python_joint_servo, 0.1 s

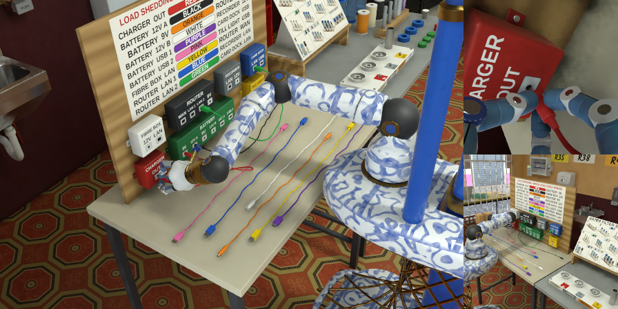R joints -2 83 73 95 37 -87 112, 614 357 65, 86 -1 -51, -51 7 -86, 7, tips 0 -11 144, 10 6 146, -10 6 145. Torso joints 557. Base. Camera -273 1089 975, 52 -61 -60, -80 -60 -8
arm.servo_j([-0.042, 1.446, 1.274, 1.663, 0.649, -1.512, 1.952])
arm.gripper.move(0.007)
arm.move_thumb(0.000, -0.011, 0.144)
arm.move_index(0.010, 0.006, 0.146)
arm.move_middle(-0.010, 0.006, 0.145)
torso.move(0.557)
base.move(0.000, 0.000, 0.000)

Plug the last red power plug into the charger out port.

arm.servo_j([-0.041, 1.447, 1.273, 1.647, 0.647, -1.497, 1.942])
arm.gripper.move(0.006)
arm.move_thumb(0.000, -0.001, 0.139)
arm.move_index(-0.015, -0.003, 0.130)
arm.move_middle(0.014, -0.002, 0.129)
